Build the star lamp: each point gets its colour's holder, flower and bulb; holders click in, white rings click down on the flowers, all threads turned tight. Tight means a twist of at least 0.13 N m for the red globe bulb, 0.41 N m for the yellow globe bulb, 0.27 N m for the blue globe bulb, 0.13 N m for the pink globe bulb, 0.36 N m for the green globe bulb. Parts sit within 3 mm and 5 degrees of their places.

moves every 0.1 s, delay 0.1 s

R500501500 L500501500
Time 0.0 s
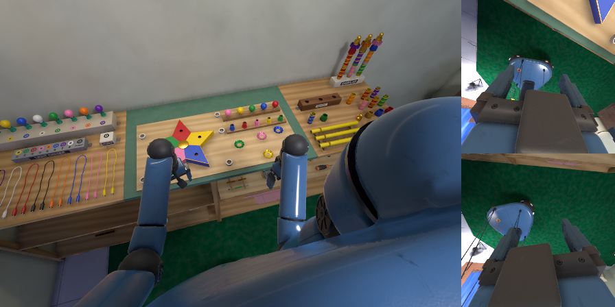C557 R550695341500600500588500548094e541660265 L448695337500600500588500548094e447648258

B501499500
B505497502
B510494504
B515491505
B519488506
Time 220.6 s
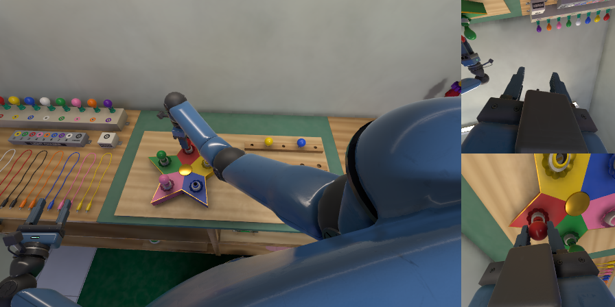C557 R452690384499600501469500405037e500629321 L367659307488510599406467492054e445660215

R501515499499535499500
R501515499499527499500
R501515499499513499500
R501515499499504500500
hold
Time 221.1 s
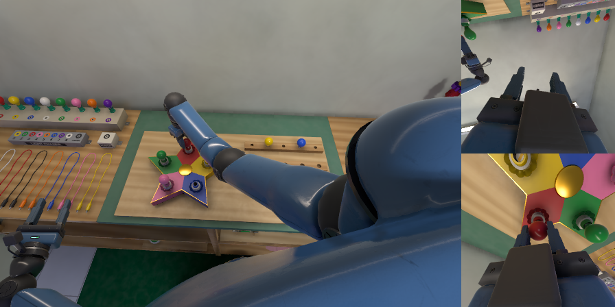C557 R452690384500600501432501426037e500630320 L367658307488510599406467492054e445660215

hold
R501508499499501499517
R501502500
R500501500
hold
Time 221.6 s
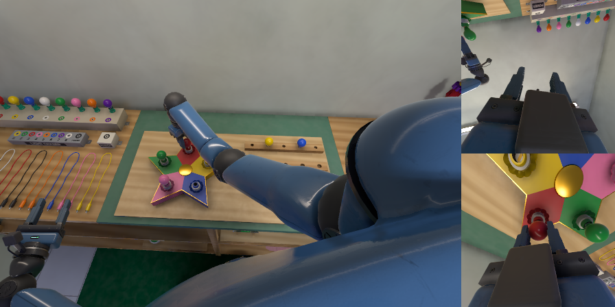C557 R453689383500600500432500427037e501630319 L367659306488511599406467492054e446660214

hold
R501500499
hold
R500500500
R500494500
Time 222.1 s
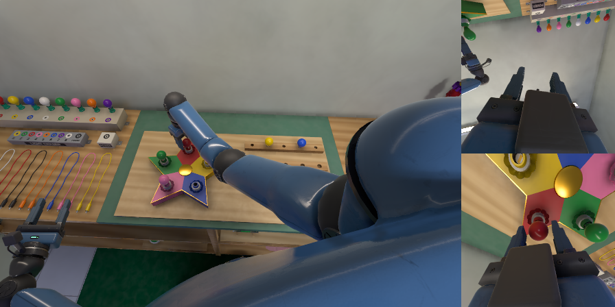C557 R453689383500600500431500427054e501630319 L367659306488510599406467492054e446660214

R500488500
R500482500
R500479500
R500482500
R500488500
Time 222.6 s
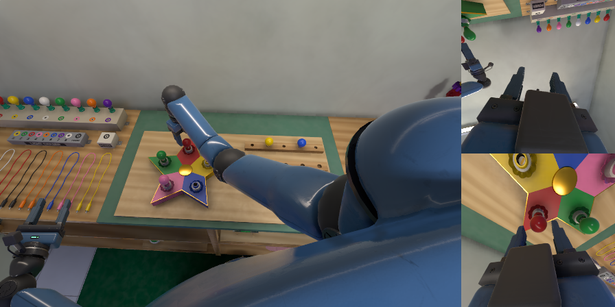C557 R453680383500600501431500427054e501629319 L367659306488510599406467492054e446660214

R500495500
hold
hold
B498497500
B494490500
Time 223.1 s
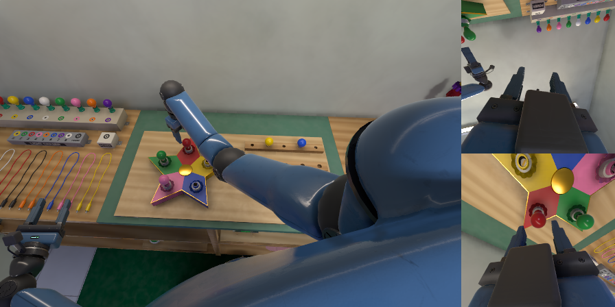C557 R453678383500600500431501427054e501629319 L367659306488510599406467492054e446660214

B487479500
B481469500
B478463501
B477463501
B479466500
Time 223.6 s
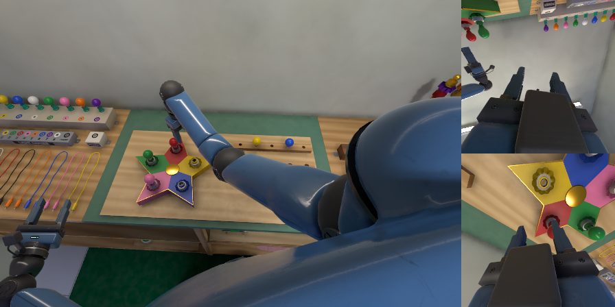C557 R452678383500600500431500427054e499629319 L367658306488510599406466493054e444660214

B483472500
B489482500
B495493500
hold
hold
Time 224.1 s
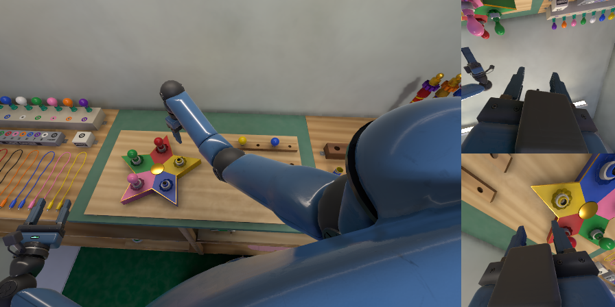C557 R453678383500600500431500427054e500629319 L367658306488510599406466492054e445660214

hold
hold
hold
hold
hold
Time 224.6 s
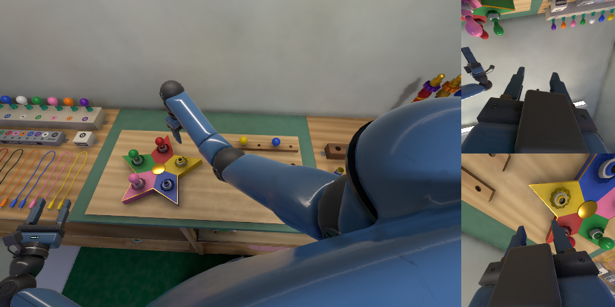C557 R453678383500600500431500427054e500629319 L367658306488510599406466492054e445660214

hold
hold
R504496501500490500524
R511492502500480500500
R518492503500474500500
